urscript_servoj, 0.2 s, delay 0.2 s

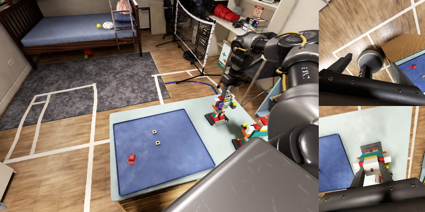R joints 102 69 -127 57 -70 18 -85, 431 -717 231, 0 0 -100, -26 -96 0, 39. L joints 117 48 -125 133 -67 3 -162, 399 320 299, 0 -1 -100, 48 -88 1, 110. Torso joints 801. Base. Camera 117 -45 778, 58 -39 -72, -56 -83 0
servoj([1.7728, 1.2032, -2.2142, 0.9957, -1.2206, 0.3063, -1.4806]) # right
rq_move(165) # right
servoj([2.0363, 0.8416, -2.1893, 2.3131, -1.1700, 0.0560, -2.8297]) # left
rq_move(0) # left
set_torso([0.801])
set_base([0.000, 0.000, 0.0000])

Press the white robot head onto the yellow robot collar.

servoj([1.7505, 1.1987, -2.2127, 0.9870, -1.2015, 0.3148, -1.4772]) # right
rq_move(255) # right
set_base([0.000, 0.000, 0.0001])
